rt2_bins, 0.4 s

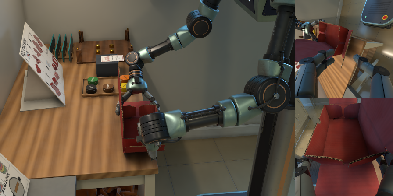R 467 -92 36, -1 78 -63, 100 1 0, 126, tips 0 -79 141, 12 88 137, -12 85 139. L 464 243 131, 1 -71 -71, -22 69 -69, 45, tips 0 32 145, 12 -31 147, -12 -31 147. Base. Camera 554 1179 834, -8 -86 -50, -100 10 0

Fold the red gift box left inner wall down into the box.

0 128 128 128 128 128 128 0 128 128 128 128 128 128 128 127 128 133 132 84 144 105 97 163 128 128 128 128 128 128 128 128 128 128 128 128
